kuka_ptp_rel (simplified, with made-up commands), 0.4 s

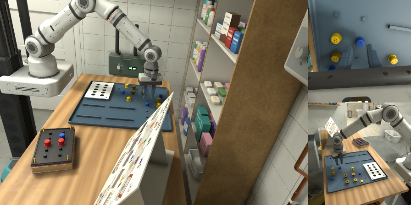R joints 17 45 81 0 54 59, 663 -183 62, 0 -1 -100, -97 -25 0, 29. Torso joints 485. Base. Camera 643 -1196 614, 4 86 -50, 99 1 10

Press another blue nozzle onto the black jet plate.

PTP_REL {A1 -0.04, A2 1.84, A3 1.03, A4 -0.01, A5 -2.88, A6 0.07}
